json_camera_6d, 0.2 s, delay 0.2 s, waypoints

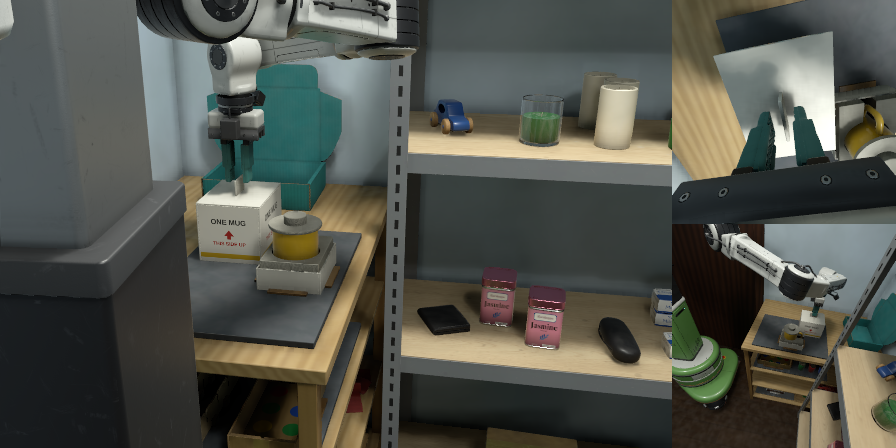R -185 -94 1363, 0 94 35, 98 6 -17, 24. Base. Camera 552, 0 -94 -35
{"arm": {"position": [-0.185, -0.094, 1.363], "rotation": [0.183, -0.343, 0.922, 0.983, 0.064, -0.171], "gripper": 0.024}, "base": [0.000, 0.000, 0.000]}

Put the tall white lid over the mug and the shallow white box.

{"arm": {"position": [-0.185, -0.080, 1.368], "rotation": [0.182, -0.342, 0.922, 0.983, 0.060, -0.172], "gripper": 0.024}, "base": [0.000, 0.000, 0.000]}
